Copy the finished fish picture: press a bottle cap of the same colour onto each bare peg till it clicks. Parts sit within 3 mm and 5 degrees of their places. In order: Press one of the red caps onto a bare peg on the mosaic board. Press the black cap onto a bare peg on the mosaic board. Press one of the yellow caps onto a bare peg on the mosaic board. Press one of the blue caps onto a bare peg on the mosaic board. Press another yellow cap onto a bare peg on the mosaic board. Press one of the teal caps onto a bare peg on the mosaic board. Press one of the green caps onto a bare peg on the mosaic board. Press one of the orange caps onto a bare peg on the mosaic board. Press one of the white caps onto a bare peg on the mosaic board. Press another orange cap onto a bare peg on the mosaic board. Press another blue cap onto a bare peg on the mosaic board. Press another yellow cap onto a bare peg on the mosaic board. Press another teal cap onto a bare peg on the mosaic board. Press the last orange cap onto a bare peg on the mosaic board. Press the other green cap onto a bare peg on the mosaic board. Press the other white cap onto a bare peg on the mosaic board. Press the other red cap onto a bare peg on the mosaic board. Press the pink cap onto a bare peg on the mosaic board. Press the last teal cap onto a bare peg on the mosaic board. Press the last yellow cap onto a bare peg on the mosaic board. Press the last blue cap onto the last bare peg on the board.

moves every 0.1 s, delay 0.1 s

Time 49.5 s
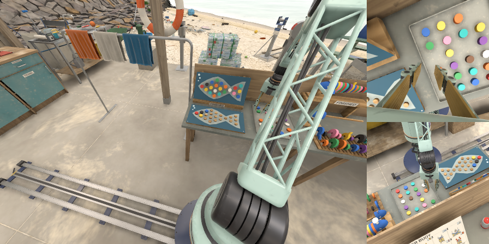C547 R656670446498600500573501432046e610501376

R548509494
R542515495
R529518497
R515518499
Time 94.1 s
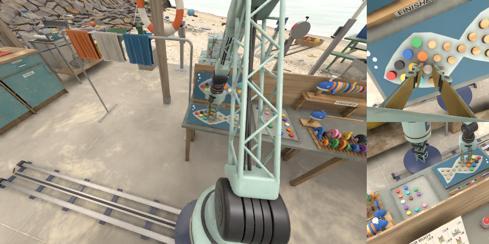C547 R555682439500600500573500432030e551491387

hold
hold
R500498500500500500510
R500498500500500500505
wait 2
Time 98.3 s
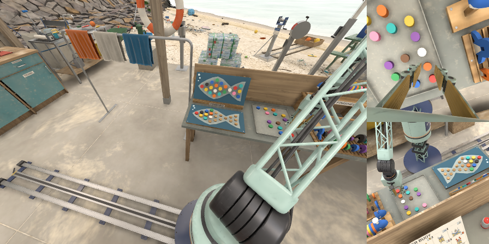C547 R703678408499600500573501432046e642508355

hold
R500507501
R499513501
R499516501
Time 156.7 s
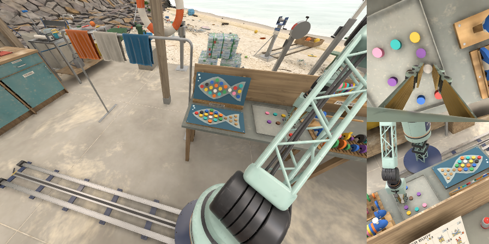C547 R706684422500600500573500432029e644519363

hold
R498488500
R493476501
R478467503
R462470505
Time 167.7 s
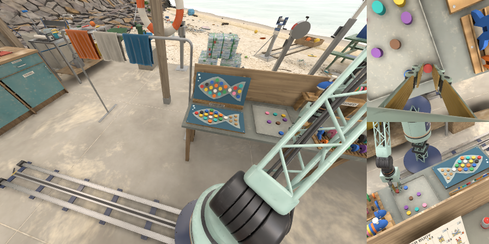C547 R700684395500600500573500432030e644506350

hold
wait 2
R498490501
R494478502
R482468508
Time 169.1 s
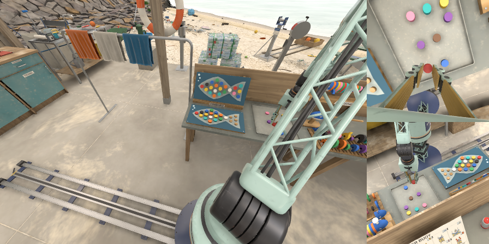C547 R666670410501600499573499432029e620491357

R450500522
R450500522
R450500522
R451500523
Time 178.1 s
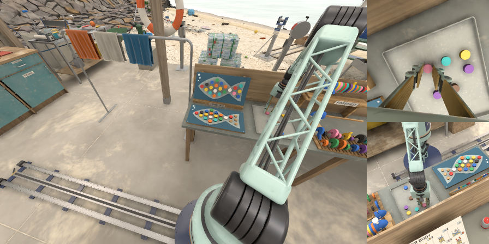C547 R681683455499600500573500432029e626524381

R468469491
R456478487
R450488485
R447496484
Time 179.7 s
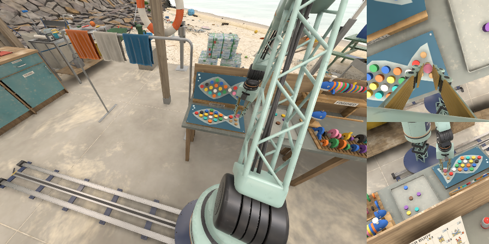C547 R604670432501600500573499432029e581485374

R482515495
R493511498
R498505500500500501500
hold
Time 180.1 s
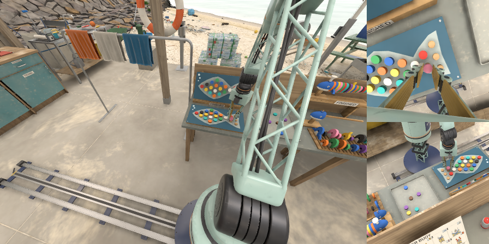C547 R595676429500600499573500432029e577486377

hold
R501505500
R501509501
R501510501
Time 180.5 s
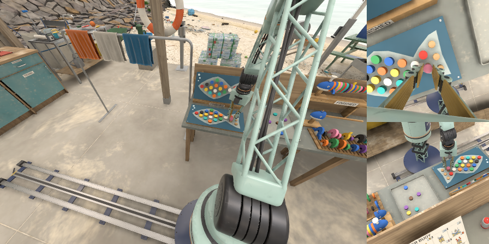C547 R595676429500600500573500432029e578487378

R500508500
R500507500
R500509500
R500509500
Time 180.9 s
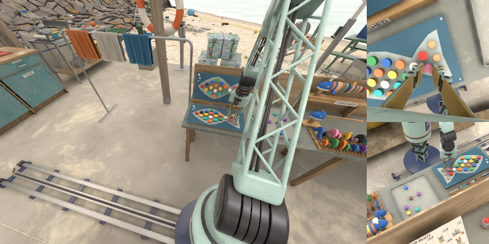C547 R595680429500600500573500432030e579490380

R500509500
R500509500
hold
R500509500
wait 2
R500505500
R500501500500500500510
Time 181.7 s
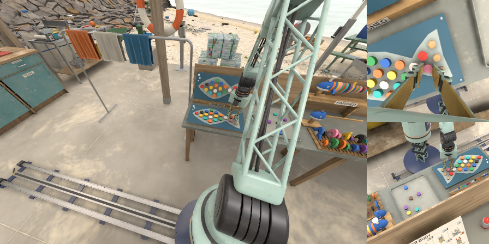C547 R595681429500600500573500432029e579490381

R500500500500500500505
hold
hold
R500499500
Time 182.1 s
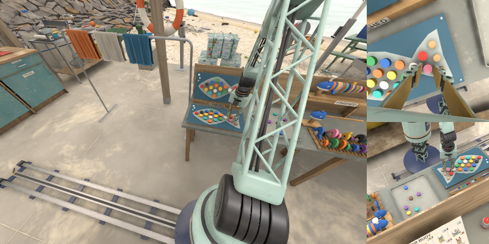C547 R595681429500600500573500432039e579490380

R500494500
R500489500500500500479
R500490500
hold
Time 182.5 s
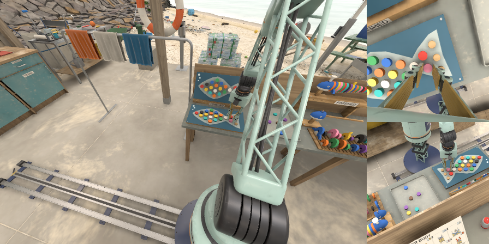C547 R595679429500600500573500432026e578488379

hold
hold
R500503500
R500506500
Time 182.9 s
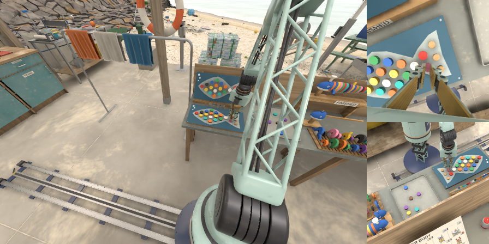C547 R595678429500600500573500432014e578488378

R500507500
R500506500
R500507500
R500511500
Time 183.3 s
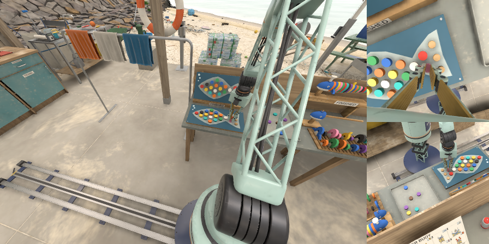C547 R595679429500600500573500432014e578489380

R500514500
R500516500
R500516500
hold
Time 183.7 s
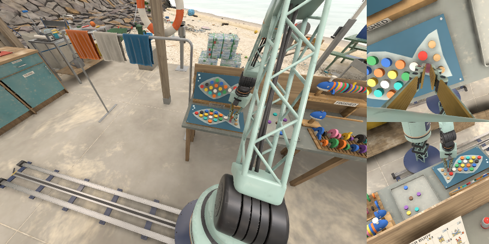C547 R595680430500600500573500432014e579490380

hold
R500502500
R502489500500500500532
R510478502
R521473504
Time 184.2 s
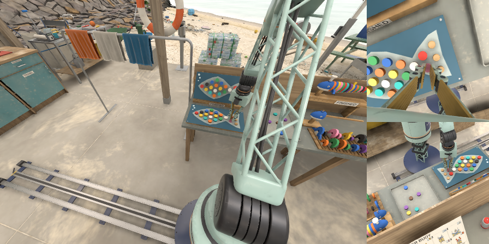C547 R596677429500600500573500432014e578488379

R536481508
R547489511
R552496511
R552499511
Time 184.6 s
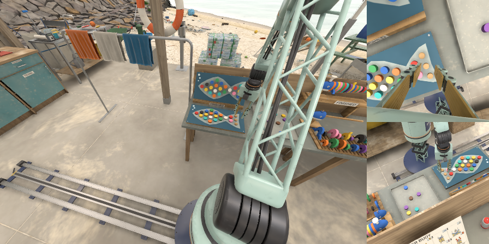C547 R611670433499600500573500432046e585486374

R552500511
R553501511
R553501511
R553501511
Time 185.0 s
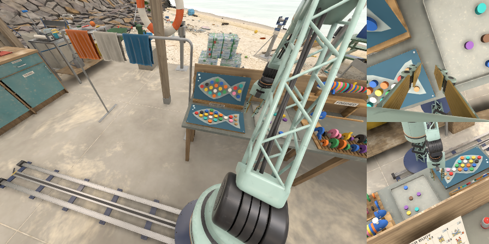C547 R633670437498600499573501432046e598492374

R553500512
R552501511
R552501511
R552501511
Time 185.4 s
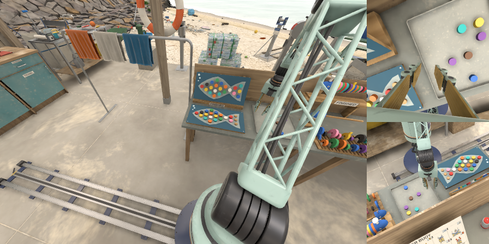C547 R655670442498600499573501432046e610499374

R553500512
R553501511
R552502511
R551504511
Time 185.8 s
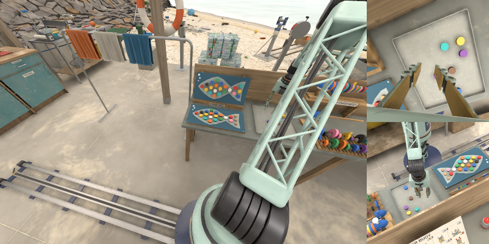C547 R677670447498600499573501432046e621509375

R548510511
R542515509
R528519507
R515518504
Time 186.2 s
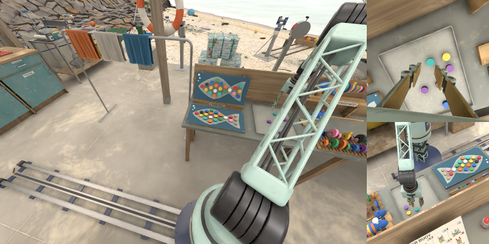C547 R695674451498600499573501432046e632523376

R505512502
hold
hold
hold
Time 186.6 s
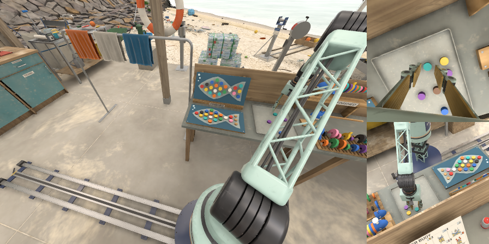C547 R698678452499600500573500432046e635528377

R499507500
R499513500
R499516500
R500512500500500500460
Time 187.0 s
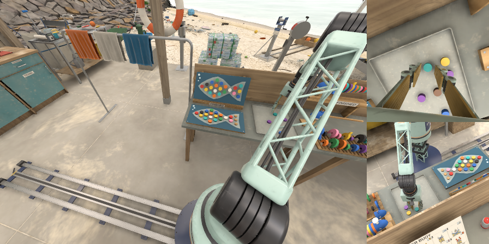C547 R697681452500600500573500432046e635528378

R500507500500500500460
R500504500500500500460
R500501500500500500460
hold
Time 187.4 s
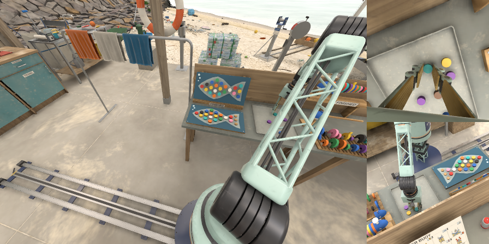C547 R697684452500600500573500432030e636531379

hold
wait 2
R498488500
R493477500
R480468498
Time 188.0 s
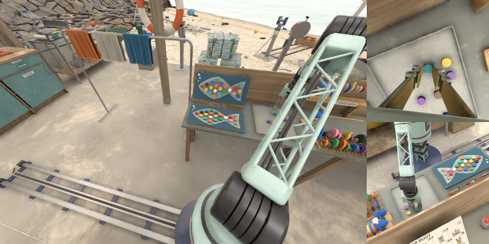C547 R697683451500600500573500432029e635530378

R467471497
R455478496
R449487495
R447497495
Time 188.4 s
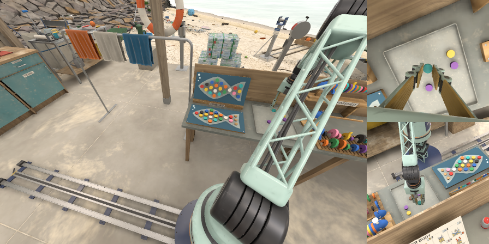C547 R685671451501600501573500432029e626515376

R446499495
R446500496
R446500496
R446500495
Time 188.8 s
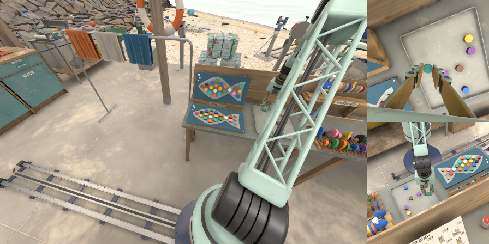C547 R663670448501600501573500432029e614505376

R446500495
R447500495
R447500495
R446501495
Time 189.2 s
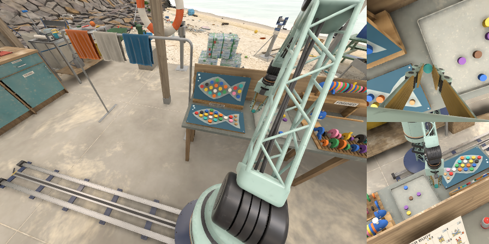C547 R640670446501600500573499432029e601497377

R446502496
R450505496
R456509496
R469513497
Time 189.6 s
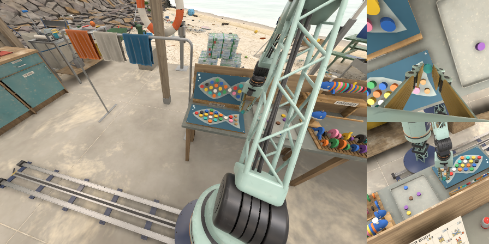C547 R618671444501600500573499432029e589492379

R482515498
R493511500
hold
hold
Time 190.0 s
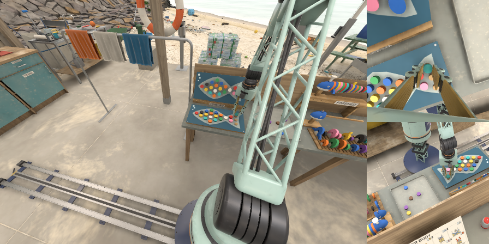C547 R609676443500600499573500432029e585494382

hold
R500505500
R501509500
R501511501
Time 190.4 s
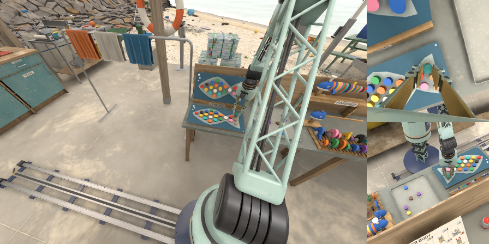C547 R609676443499600500573500432029e585494382

R500508500
R500507500
R500508500
R500509500
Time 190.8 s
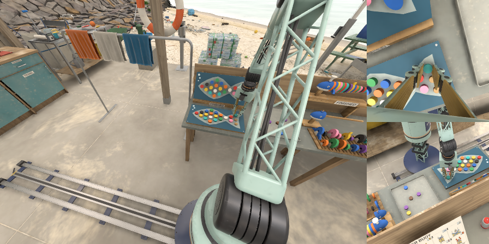C547 R609680443499600499573500432029e586497384

R500509500
R500510500
R500510500500500500500
hold
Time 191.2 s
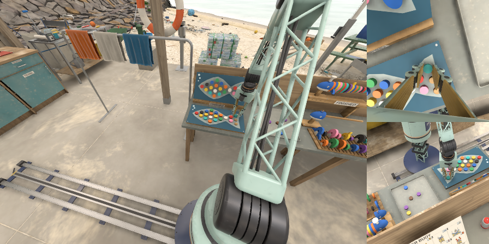C547 R609681444500600500573500432029e586497385

R500509500
R500508500
R500503500
R500498500
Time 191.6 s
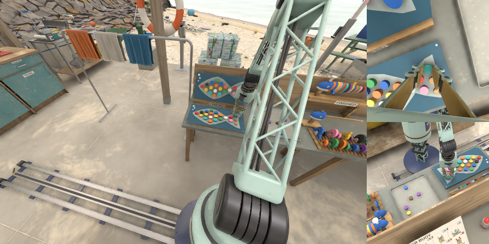C547 R609681444500600500573500432030e586497384

hold
R500498500
hold
hold
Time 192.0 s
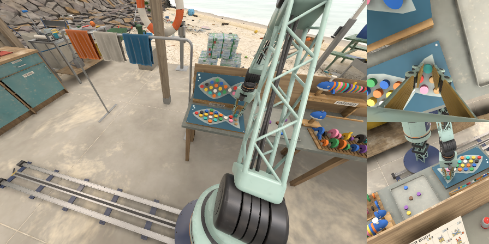C547 R609681443500600500573500432030e586497384

hold
hold
R500501500
R500502500500500500510
R500502500500500500505
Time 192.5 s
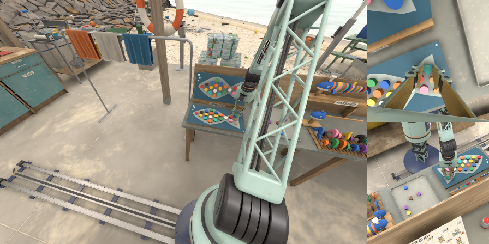C547 R609681443500600500573500432030e586497384

hold
hold
R500499500
R500493500
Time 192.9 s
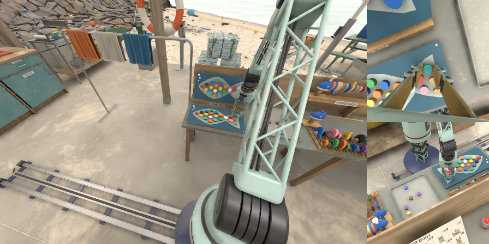C547 R609681443500600500573500432035e586497384

R500488500500500500479
R500489500
hold
hold
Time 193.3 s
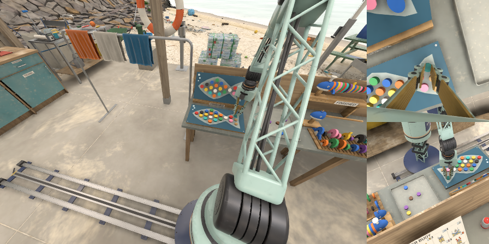C547 R609677444500600500573500432014e585495382

hold
R500503500
R500506500
R500508500
